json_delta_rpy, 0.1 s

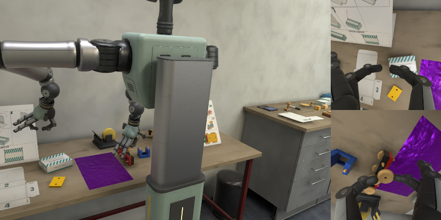R 280 44 86, 11 11 -99, -52 85 4, 31, tips 0 -25 129, 23 78 145, 0 23 130, -23 89 140. L 423 441 195, 38 20 -90, 7 -98 -19, 14, tips 0 17 129, 23 -103 129, 0 -15 131, -23 -103 129. Base. Camera -857 526 669, 82 -50 -28, -50 -86 7

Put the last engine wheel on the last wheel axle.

{"right": {"position": {"x": -0.2, "y": -1.8, "z": -1.6}, "grip": 0.13}}
